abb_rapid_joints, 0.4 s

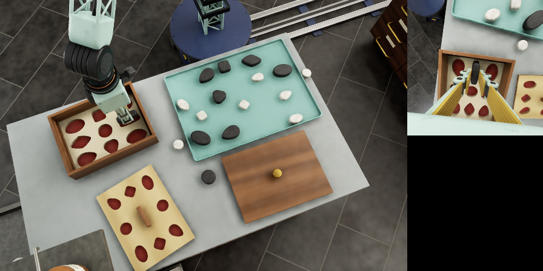R joints 41 50 85 0 45 44, 703 -576 75, -1 1 -100, 100 9 0, 23. Torso joints 155. Camera 1200 -471 1083, -31 10 -94, 35 94 -2
MoveAbsJ [40.6,50.0,85.4,0.2,45.2,43.9], vmax, fine, tool0;
g_MoveTo 23.0;
Set_torso [154.9];

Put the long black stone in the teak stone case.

MoveAbsJ [40.7,51.4,86.3,0.3,42.2,44.3], vmax, fine, tool0;
g_MoveTo 17.4;
